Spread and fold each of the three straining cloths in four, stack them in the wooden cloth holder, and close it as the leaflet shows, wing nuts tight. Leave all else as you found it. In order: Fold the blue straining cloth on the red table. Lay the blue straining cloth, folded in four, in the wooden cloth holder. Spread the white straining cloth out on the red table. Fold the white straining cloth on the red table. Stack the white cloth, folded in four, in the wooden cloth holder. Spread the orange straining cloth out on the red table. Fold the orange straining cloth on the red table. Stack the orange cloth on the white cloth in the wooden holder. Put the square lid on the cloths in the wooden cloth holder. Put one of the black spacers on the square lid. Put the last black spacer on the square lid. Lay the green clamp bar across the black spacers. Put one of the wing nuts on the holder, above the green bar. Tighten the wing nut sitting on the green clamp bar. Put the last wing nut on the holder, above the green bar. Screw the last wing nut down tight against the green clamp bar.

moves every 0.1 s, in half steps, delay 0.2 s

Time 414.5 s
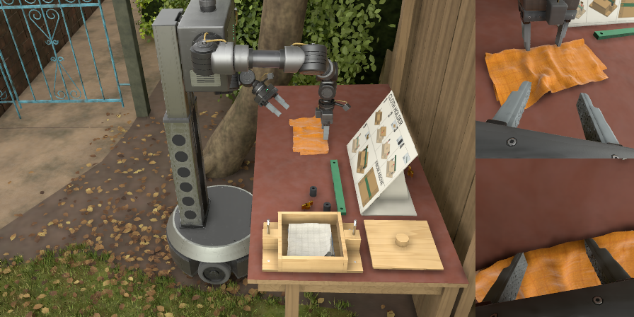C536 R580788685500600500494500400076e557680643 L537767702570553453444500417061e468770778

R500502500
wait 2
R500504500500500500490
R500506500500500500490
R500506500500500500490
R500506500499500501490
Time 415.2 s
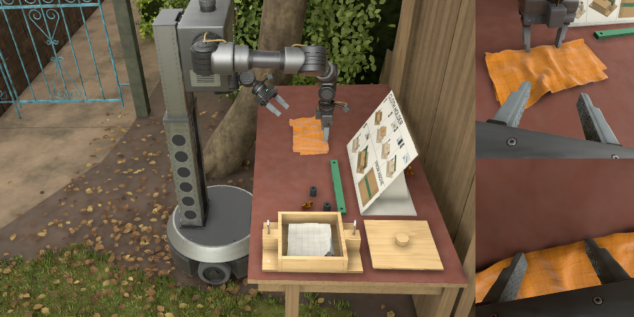C536 R580789685500600500494500400076e557681643 L537767702570553453444500417061e468770778

R499506499499500501490
hold
hold
hold
R499506499500500500492
hold
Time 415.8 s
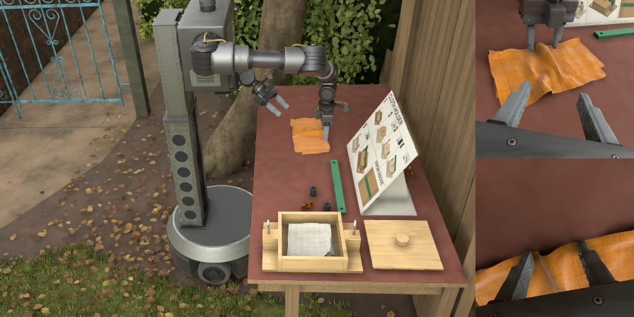C536 R581789685500600500494500400057e557681643 L537767703570553453444500417061e468770778

hold
hold
R499506499500500500490
hold
hold
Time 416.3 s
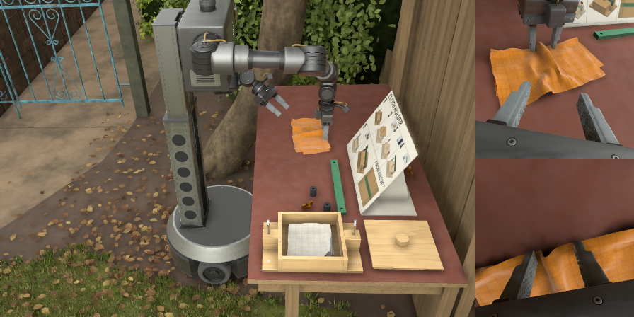C536 R581789685500600500493500400042e557681643 L537767703570553453444500417061e468770778

hold
R499506499499500501492
hold
R500506500500500500500
hold
R499506499500500500490
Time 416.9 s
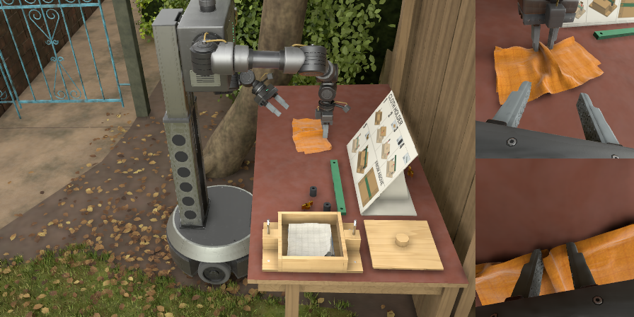C536 R580789685500600500493500400031e557681643 L537767703570553453444500417061e468770778

hold
hold
hold
R499506499500500500491
hold
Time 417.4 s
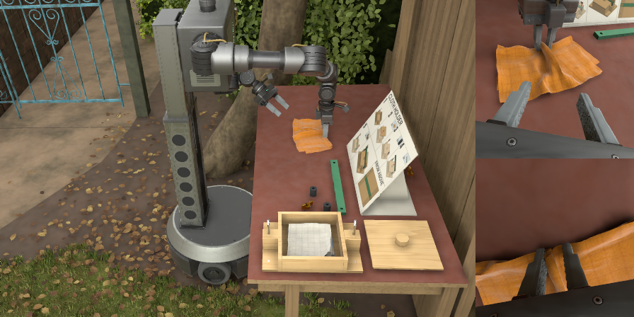C536 R580789685500600500493500400021e557681643 L537767703570553453444500417061e468770778

R500506500
hold
R500506500500500500494
R500506500500500500494
R500506500500500500495
hold
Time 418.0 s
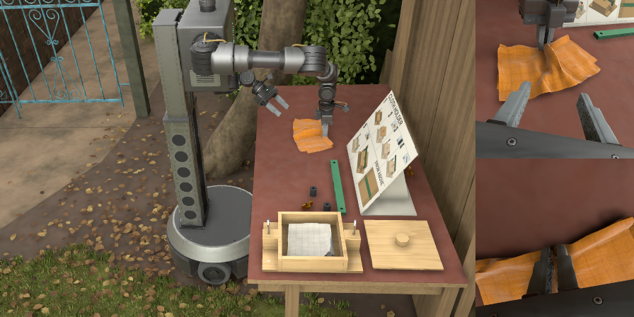C536 R581789685500600500493500400005e557681643 L537767703570553453444500417061e468770778

hold
hold
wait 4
R501502499
R504498498
R507494498
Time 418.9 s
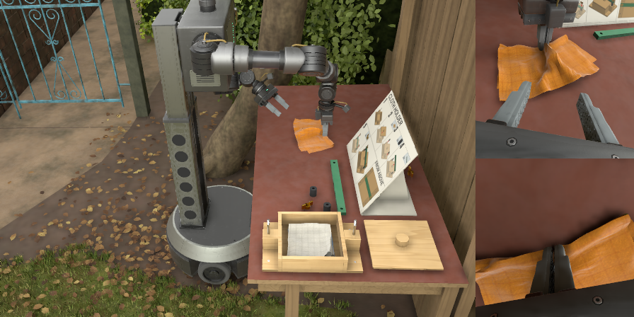C536 R581789685500600500493500400003e557681643 L537767703570553453444500417061e468770778

R508490500
R511492500
R511494500
R514496500e502494510
R516496498e500492508
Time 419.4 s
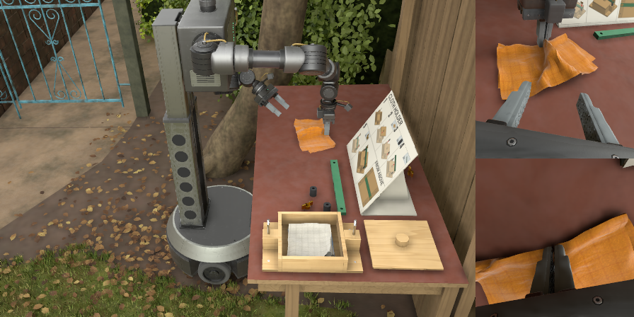C536 R583788685500600500493500400003e557680643 L537767702570553453444500417061e468770778

R516496498
R516498498
R517498500
R517500500
R516500498
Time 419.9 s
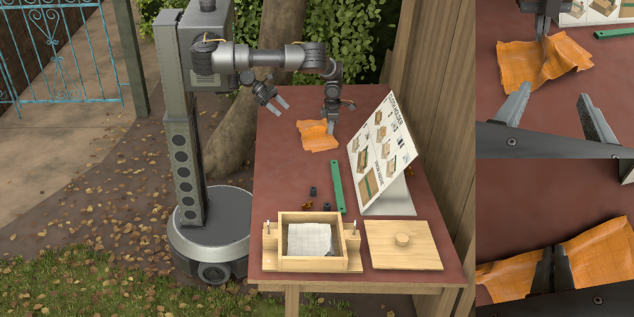C536 R587787685500600500493500400003e557679645 L537767702570553453444500417061e468769778

R511500500
hold
hold
hold
R500500500500500500514
hold
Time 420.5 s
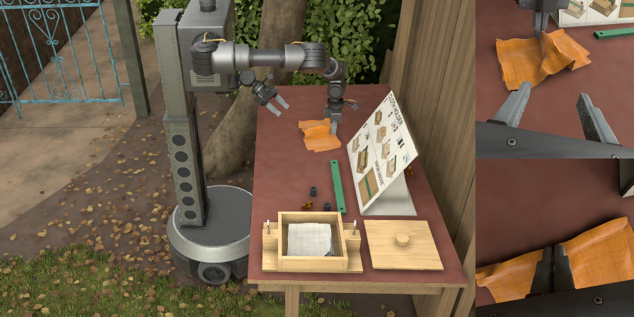C536 R590787685500600500493500400003e557680647 L537767702570553453444500417061e468769778

hold
R500500500
R500500500500500500514
hold
hold
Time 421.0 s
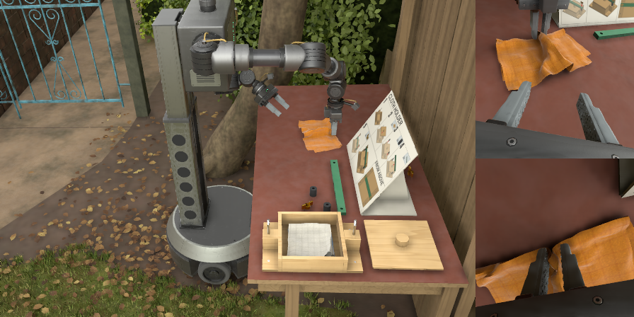C536 R590787684500600500493500400023e557680647 L537767702570553453444500417061e468769778

hold
R497496500500500500512
R493492502e500500492
R487488502500500500509
R482488502
R479490502500500500504
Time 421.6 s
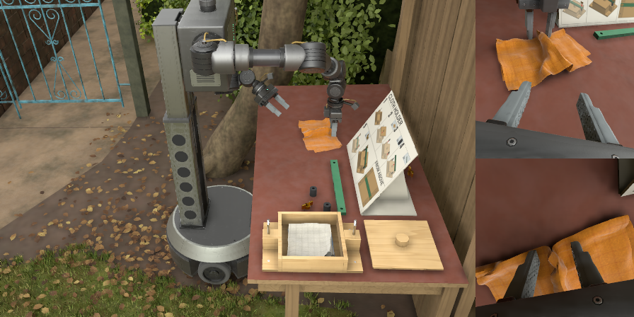C536 R589786685500600500493500400043e557680646 L538767703570553453444500417061e468769778

R473496502
R470500502500500500503
R469500504
R469500504
R473500502
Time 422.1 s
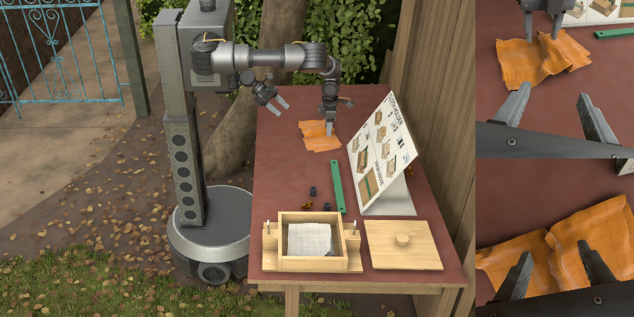C536 R583784685500600500494500400059e557678643 L537767702570553453444500417061e468769778

R479502502
R484508502
R487514502
R492520500
R494520500
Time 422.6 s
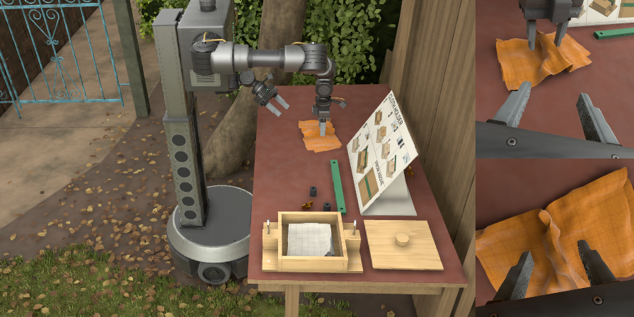C536 R577785686500600500493500400059e557678641 L537767702570553453444500417061e468769778

hold
hold
hold
R499500501500500500492
R500502500500500500483
hold
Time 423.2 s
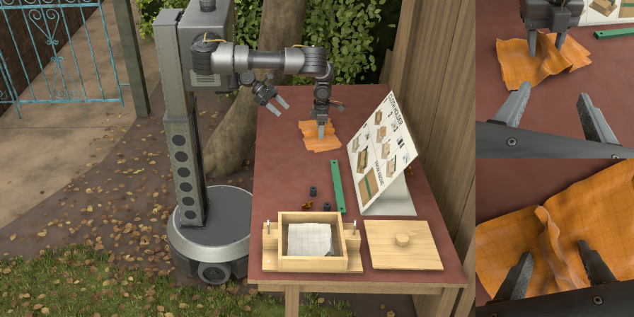C536 R576788686500600500493500400059e557681641 L537767702570553453444500417061e468769778

hold
hold
R497500500500500500490
hold
R500500500
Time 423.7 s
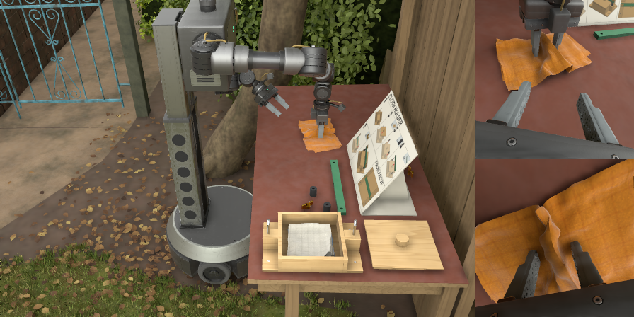C536 R576789686500600500493500400035e557681641 L537767702570553453444500417061e468769778

hold
hold
R500500500500500500492
hold
hold
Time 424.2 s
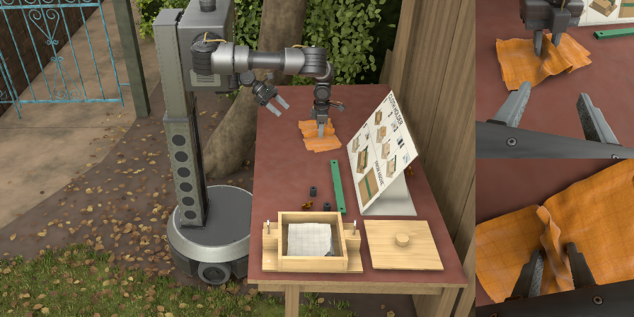C536 R576789686500600500493500400025e557681641 L537767702570553453444500417061e468769778

hold
R500498500500500500490
hold
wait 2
R500500500500500500493
R500500500500500500493
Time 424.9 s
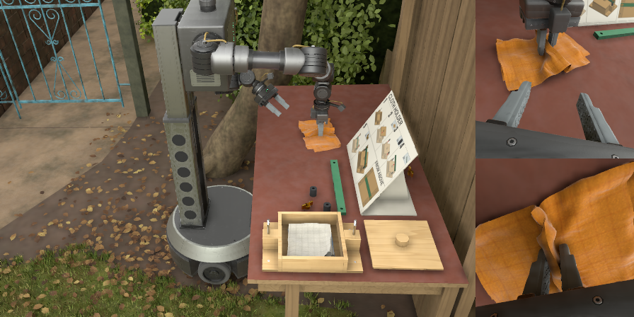C536 R576789686500600500493500400014e557681641 L537767702570553453444500417061e468769778

R499502501500500500495
hold
R500502500
hold
hold
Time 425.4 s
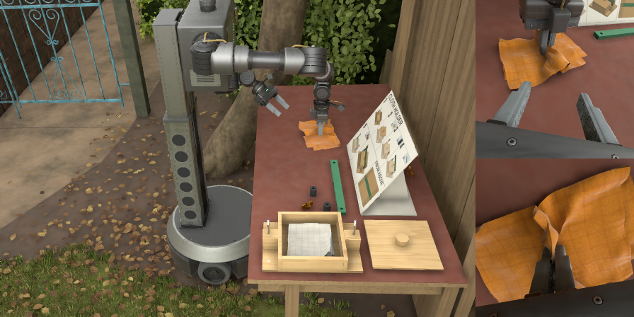C536 R576789686500600500493500400003e557681641 L537767702570553453444500417061e468769778

hold
R497488500
R494474500
R494458500
R492448500
R490444502
R490446502e498452496
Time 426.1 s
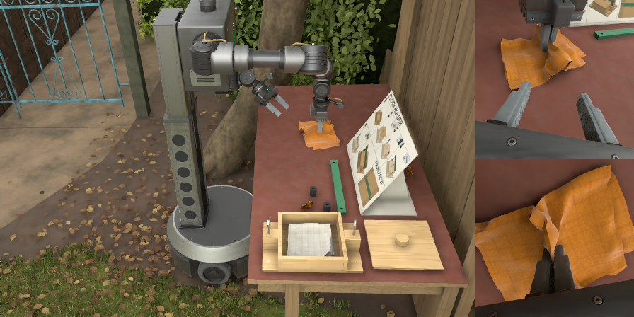C536 R575784686500600500494500400003e557678640 L538767702570553453444500417061e468769778

R493456502e498460496
R494470500499500501500
R497486500
hold
hold
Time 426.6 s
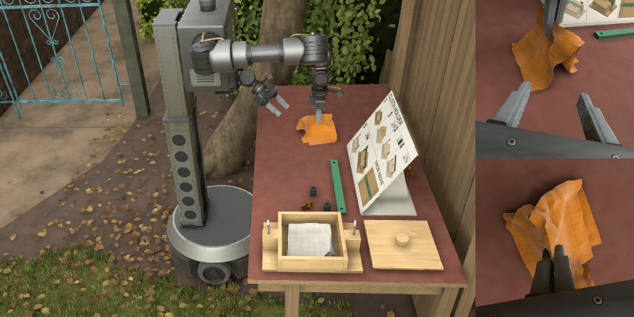C536 R573772686500600500493500400003e557668638 L537767703570553453444500417061e468769778

R500500500
hold
R499492499
R497480497
R494466497
R490454496
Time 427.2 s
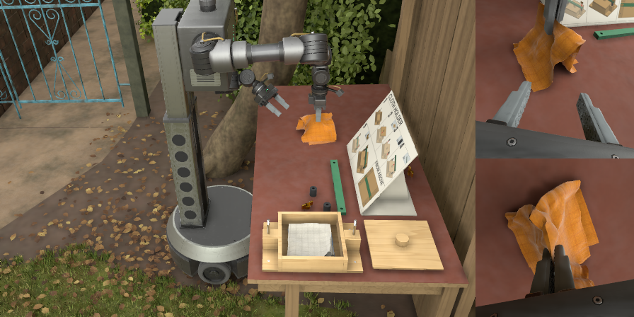C536 R572771686500600499493499400003e557667638 L537767703570553453444500417061e468769778

R490446496
R490444496
R491444495
R490444493
R491452495
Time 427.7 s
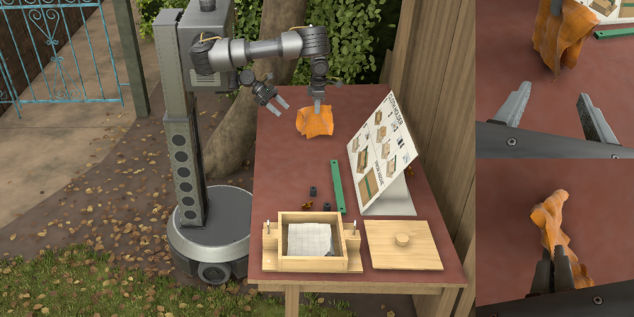C536 R570759685500600500493500400003e556659635 L537767702570553453444500417061e468769778

R494464497
R496478499
R499490499
hold
R500500500
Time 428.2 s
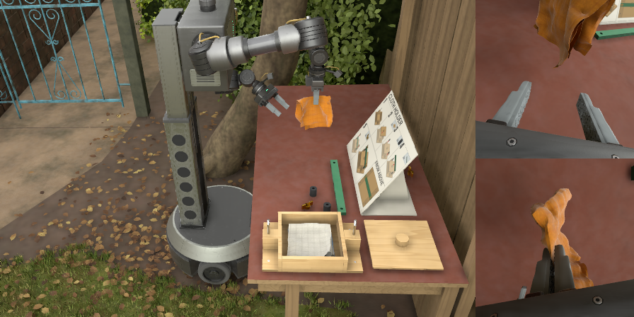C536 R569748684500600499493499400003e554651632 L537767702570553453444500417061e468769779

hold
hold
hold
hold
hold
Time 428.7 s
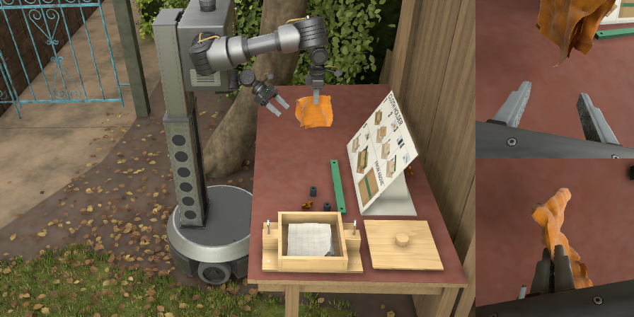C536 R569748684500600499493499400003e553651632 L537767702570553453444500417061e468769778

hold
hold
hold
hold
R494494480e492486482
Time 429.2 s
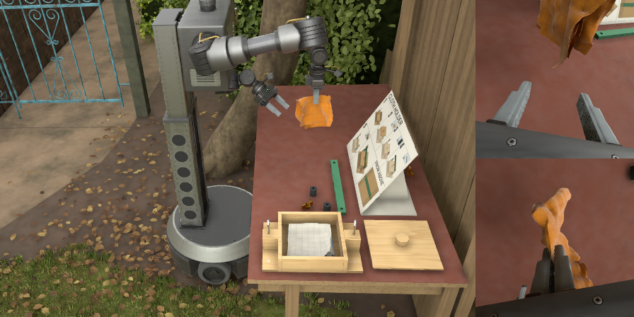C536 R569748684500600499493499400003e553651632 L537767702570553453444500417061e468769778

R486490456
R480486431
R475484413
R475484404
R475484404
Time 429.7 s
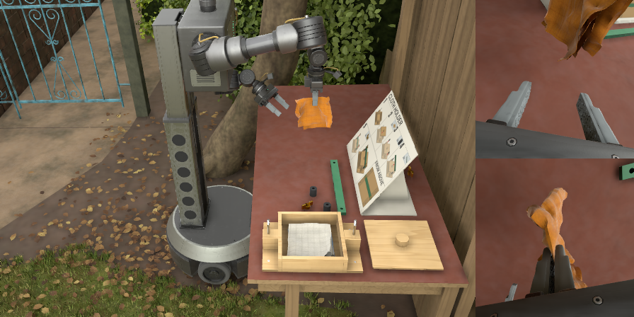C536 R566746677500600500494500400003e551648625 L537767703570553453444500417061e468770778

R476486406
R478486407e453486416
R481490404e448488421
R483492404
R483494404497500500500
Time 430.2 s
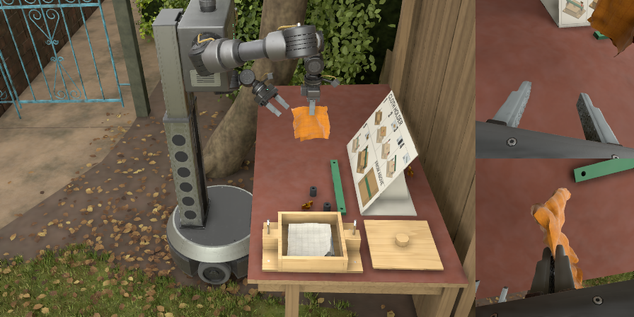C536 R560742652500600500493500400003e541645601 L538767703570553453444500417061e468769778

R485496403496500502500
R485496403494500500500
R485496403492500500500e445500445
R485496400492500500500e445496453
R486496398490500502500e448502456
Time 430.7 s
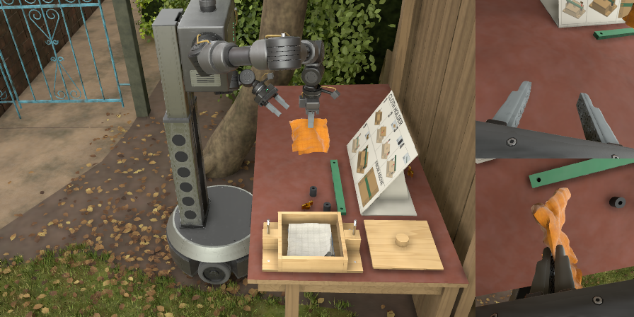C536 R556741627500600498494498400003e526646582 L537767702570553453444500417061e468770778

R489496401490502502500e449508457
R489498401489500500500e452508463
R489498401490500499500e451508467
R490498403492500500500
R492498401492500500500
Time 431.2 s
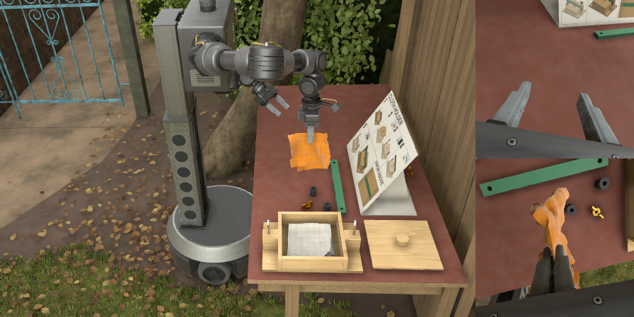C536 R552740601499600490493490401003e512647570 L537767702570553453444500417061e468769778

R493498400492500500500
R493500400492500500500
R493500403492500500500e467510482
R493500403492500500500e470508485
R496500402492500500500e474510487
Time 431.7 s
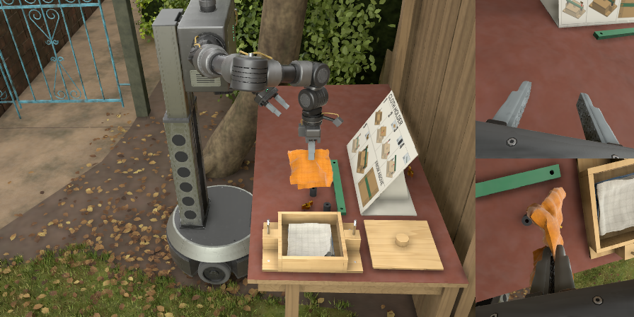C536 R550740575499599484494484402003e500651562 L537767702570553453444500417061e468770778

R495502401e480512489
R495502401494500500500
R493502403492500500500
R495502401492500500500
R495502401492500500500e497520494
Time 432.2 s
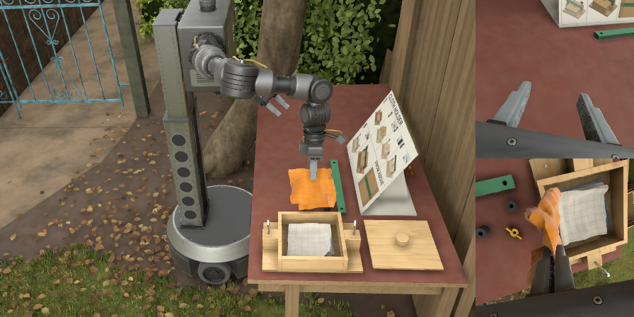C536 R548741549498598479494479402003e493654559 L538767702570553453444500417061e468770778

R495502401492500500500e500528494
R495504401490500499500e504528496
R495504401490500499500e511522500
R497504401490500499500e520528502
R496504405490500499500
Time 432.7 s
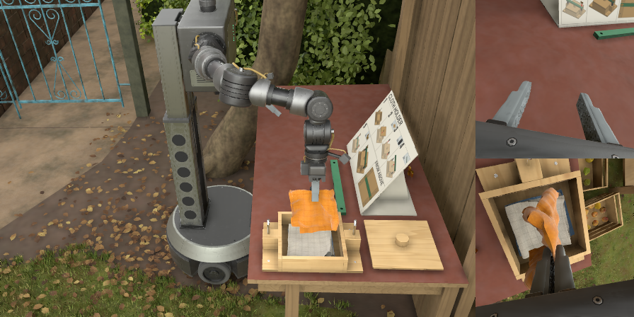C536 R546741523498596473494472404003e492659558 L537767702570553453444500417061e468770778

R497506425492500500500
R499504446493500502500
R504500473
R503498491
R501498501499500499500
